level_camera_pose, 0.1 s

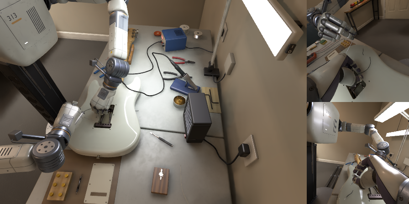R -325 551 379, -31 72 62, 37 -50 78, 8, tips 15 33 124, 24 57 126, 6 57 126, -10 43 55, -22 42 51. L -246 638 453, -23 97 11, 45 1 89, 3, tips 15 -34 125, 16 -59 126, 6 -43 74, -10 -40 66, -21 -39 60. Base. Camera 716, 0 79 61, 100 0 0
R419638345469572562537450578008t500500500i500500500m500500500r500500500l500500500 L438660363477597511545501589003t500500500i500500500m500500500r500500500l500500500 B500500500

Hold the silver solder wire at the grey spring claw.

R419638345469572562537450578000t501512496i499494498m500494497l501500500 L438660363477597511545501589000t500494499i501507500m500501500l500500501
